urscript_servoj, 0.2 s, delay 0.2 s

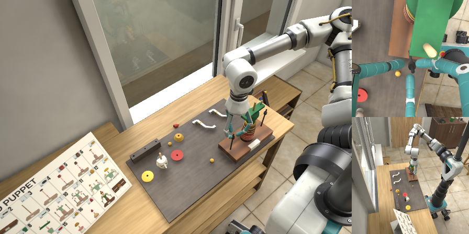R joints 131 56 -124 126 -73 78 87, 362 -182 166, -4 2 -100, -90 43 4, 21, tips 0 -17 199, 15 8 199, -14 8 199. Torso joints 312. Base. Camera 67 329 950, 51 -40 -76, -68 -73 -7
servoj([2.2787, 0.9831, -2.1628, 2.2012, -1.2719, 1.3532, 1.5203])
rq_move(224)
set_thumb([0.000, -0.017, 0.199])
set_index([0.015, 0.008, 0.199])
set_middle([-0.014, 0.008, 0.199])
set_torso([0.312])
set_base([0.000, 0.000, 0.0000])

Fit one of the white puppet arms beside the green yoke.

servoj([2.3849, 0.9796, -2.0806, 2.0550, -1.1019, 1.5516, 1.2745])
rq_move(223)
